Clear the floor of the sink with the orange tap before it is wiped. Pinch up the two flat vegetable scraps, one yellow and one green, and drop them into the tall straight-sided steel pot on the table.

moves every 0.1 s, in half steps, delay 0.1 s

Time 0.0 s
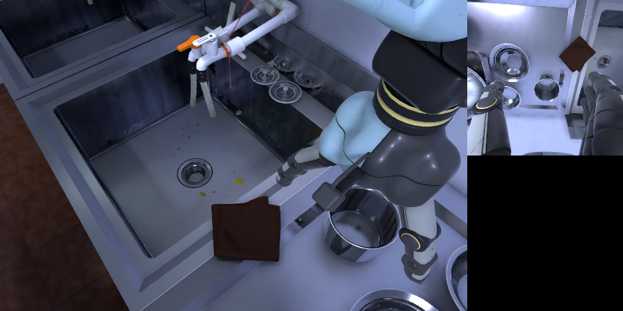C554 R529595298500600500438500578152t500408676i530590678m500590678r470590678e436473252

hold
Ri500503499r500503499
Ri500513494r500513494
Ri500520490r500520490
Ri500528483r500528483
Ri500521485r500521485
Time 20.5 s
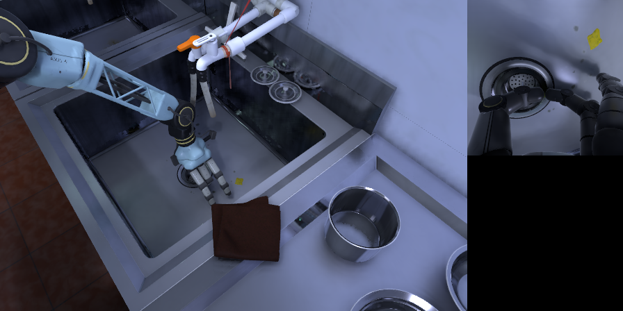C554 R460736397517597480562474426001t500486656i530602673m500510658r470602673e393581362

Rm500499500
R502500498t500502500m500498500
R504498496
R504498494502500502500
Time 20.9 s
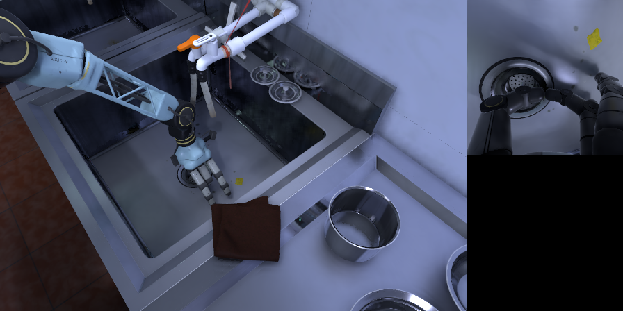C554 R461736397517597480562474426000t500488657i530601673m500509658r470601673e393581362

R504496494504500502500m500498500
R507494492506500504500
R509494491506500504500t500503499
R509494489506500504500m500498499
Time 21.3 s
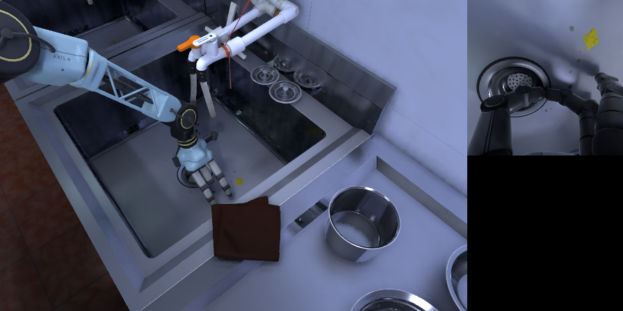C554 R462735396515597483562478425000t500488657i530600673m500508658r470600673e395578362

R505494492504500504500
hold
hold
hold
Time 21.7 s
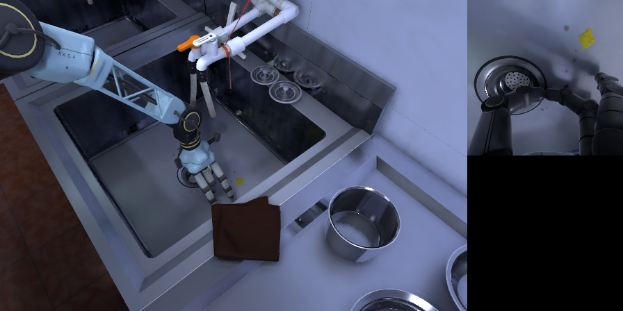C554 R463734394512598485563481425000t500489657i530600673m500509658r470600673e399574361

Rt500501500i500501500m500499500r500501500
Ri500504498r500504498
R502498496506500504500t500500499i500506497m500500501r500506497
R503498492513500511500t500496500i500512492m500504501r500512492
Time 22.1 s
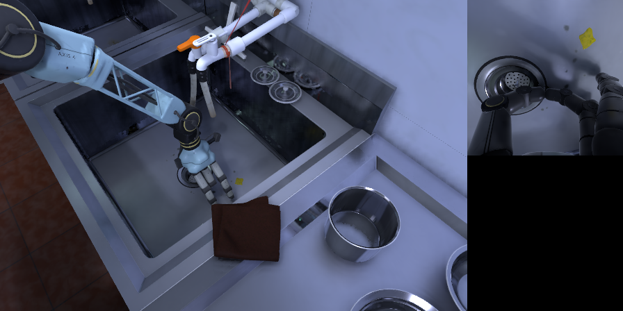C554 R463734395512598485563481425000t500488658i530603673m500509659r470603673e399575361

R505496490519500515500t500492501i500516489m500509501r500516489
R505498490521500518500t500491501i500516489m500509501r500516489
R503498492517500513500i500512491r500512491
R502498496509500509500m500503500
